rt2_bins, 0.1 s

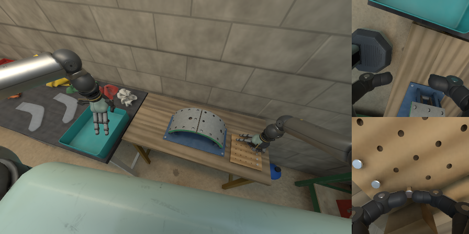R 510 -429 834, 0 0 -100, 58 82 0, 6, tips 0 -14 129, 23 96 134, 0 10 130, -23 96 135. L 435 413 1094, 0 -1 -100, 99 10 0, 45, tips 0 33 129, 23 -103 129, 0 -31 131, -23 -102 130. Base. Head 10 56. Camera 126 12 1648, 55 10 -83, 17 -98 0

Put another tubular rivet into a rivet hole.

0 128 132 138 134 125 132 254 128 128 128 128 126 130 128 128 128 128 127 128 128 128 128 128 128 128 163 128 128 128 128 128 128 128 128 128 128 128 128 128 128 128 128 128
